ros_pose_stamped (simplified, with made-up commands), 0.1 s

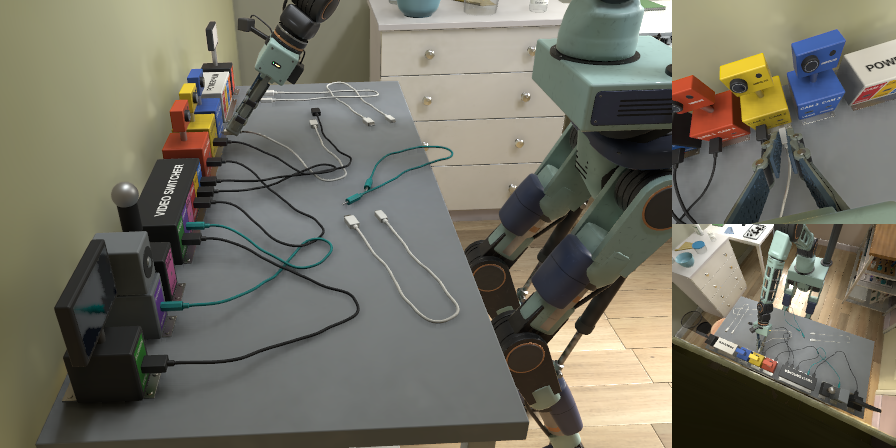R 678 -63 855, 58 0 -82, -1 -100 -1, 11. Base. Camera 516 1093 1313, -2 -86 -51, -100 3 -2
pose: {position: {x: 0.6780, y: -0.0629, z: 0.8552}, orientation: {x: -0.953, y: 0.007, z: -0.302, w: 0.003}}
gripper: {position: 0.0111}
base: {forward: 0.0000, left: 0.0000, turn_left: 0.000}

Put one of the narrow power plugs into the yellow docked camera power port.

pose: {position: {x: 0.6796, y: -0.0621, z: 0.8537}, orientation: {x: -0.954, y: 0.005, z: -0.300, w: 0.003}}
gripper: {position: 0.0000}
base: {forward: 0.0002, left: 0.0000, turn_left: 0.000}
